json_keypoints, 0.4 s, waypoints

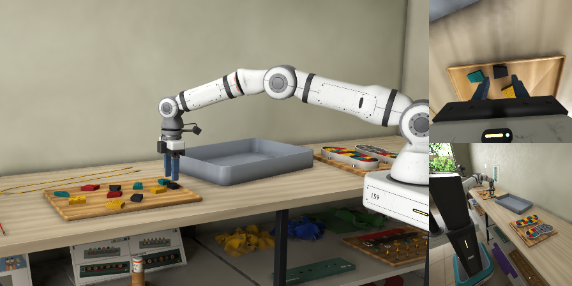R 545 -575 52, 1 0 -100, 1 100 0, 49. Base. Camera 1242 1019 492, -46 -87 -19, -88 47 1
{"arm": {"points": [544.4, -575.0, 171.6, 545.1, -609.9, 51.8, 545.7, -541.1, 51.5]}, "base": [0.0, 0.0, 0.000]}

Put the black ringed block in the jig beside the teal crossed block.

{"arm": {"points": [544.2, -574.8, 148.3, 544.9, -609.8, 28.5, 545.7, -541.0, 28.1]}, "base": [0.1, 0.0, 0.000]}
